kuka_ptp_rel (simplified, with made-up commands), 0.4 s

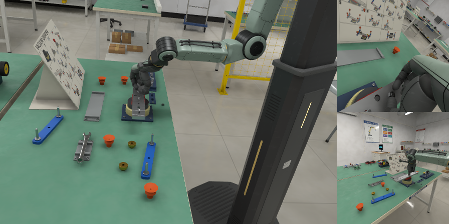R joints -74 4 89 -37 -82 74, 325 409 889, 3 -1 -100, 100 2 3, 9, tips 22 36 129, 23 76 131, 8 53 89, -13 49 79. Torso joints 823. Base. Camera -645 1004 1432, 69 -54 -48, -56 -82 11

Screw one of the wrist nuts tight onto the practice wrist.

PTP_REL {A1 6.65, A2 -6.11, A3 6.65, A4 11.83, A5 17.74, A6 -30.46}
